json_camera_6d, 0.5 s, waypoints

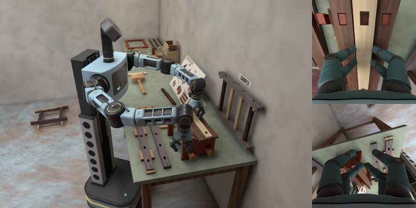R 122 201 1141, 1 71 70, -100 -2 3, 35, tips 18 -25 131, 19 25 131, -19 8 131, -19 -8 131. L 233 79 1463, -1 86 52, 95 -15 27, 29, tips 19 22 130, 19 -23 130, -19 -23 131, -19 22 130. Base. Camera 1010, 0 -85 -53
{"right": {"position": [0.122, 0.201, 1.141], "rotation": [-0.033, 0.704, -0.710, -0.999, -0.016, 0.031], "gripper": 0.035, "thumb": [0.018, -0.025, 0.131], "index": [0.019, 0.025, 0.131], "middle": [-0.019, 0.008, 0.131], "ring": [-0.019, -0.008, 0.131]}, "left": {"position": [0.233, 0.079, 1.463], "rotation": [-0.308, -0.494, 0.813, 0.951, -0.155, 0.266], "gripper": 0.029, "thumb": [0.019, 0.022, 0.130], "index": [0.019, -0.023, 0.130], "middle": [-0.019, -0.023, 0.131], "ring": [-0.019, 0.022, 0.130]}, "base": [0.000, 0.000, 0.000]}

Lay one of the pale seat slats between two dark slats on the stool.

{"right": {"position": [0.122, 0.201, 1.141], "rotation": [-0.034, 0.703, -0.711, -0.999, -0.018, 0.030], "gripper": 0.034, "thumb": [0.018, -0.025, 0.131], "index": [0.019, 0.026, 0.131], "middle": [-0.019, 0.009, 0.131], "ring": [-0.019, -0.008, 0.132]}, "left": {"position": [0.234, 0.070, 1.458], "rotation": [-0.306, -0.495, 0.813, 0.952, -0.150, 0.267], "gripper": 0.054, "thumb": [0.018, 0.036, 0.130], "index": [0.019, -0.037, 0.131], "middle": [-0.019, -0.037, 0.131], "ring": [-0.019, 0.037, 0.131]}, "base": [0.000, 0.000, 0.000]}
